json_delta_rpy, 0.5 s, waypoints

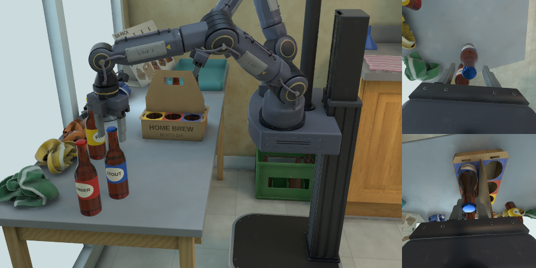R 395 -33 209, 38 -1 -93, 3 100 0, 29. L 561 478 204, 0 0 -100, -93 37 0, 65. Base. Camera 177 1523 719, 11 -90 -43, -99 -12 -1

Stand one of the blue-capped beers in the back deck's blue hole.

{"right": {"position": {"x": -0.4, "y": -0.4, "z": -2.5}, "rotation": {"roll": 0.2, "pitch": 0.2, "yaw": -0.1}, "grip": 0.38}, "left": {"position": {"x": 0.4, "y": 0.5, "z": -0.1}, "grip": 0.23}, "base": {"forward": 0.0, "left": -0.1, "turn_left": 0.0}}
